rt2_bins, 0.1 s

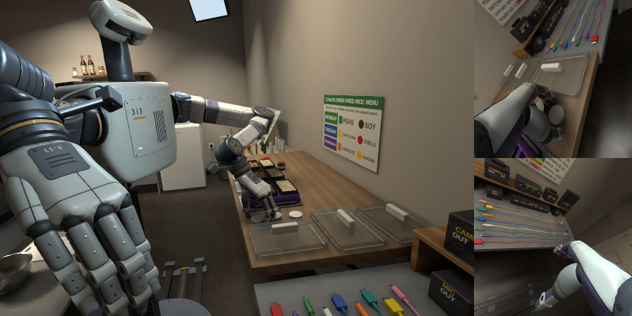R 440 -420 231, 0 0 -100, 98 -18 0, 96, tips 15 -12 123, 21 106 124, 4 106 125, -13 107 122, -28 104 102. L 417 83 17, 0 0 -100, -98 21 0, 52, tips 15 -13 124, 24 -81 125, 6 -80 125, -10 -40 66, -22 -39 60. Base. Camera 655 -561 400, -40 88 -27, 92 40 -7

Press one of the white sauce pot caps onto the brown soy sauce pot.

0 128 128 128 128 128 128 0 128 128 128 128 128 128 128 128 128 128 128 128 128 128 128 128 128 128 128 128 128 143 128 128 128 128 128 128 128 128 128 128 128 128 128 128 128 128 128 128
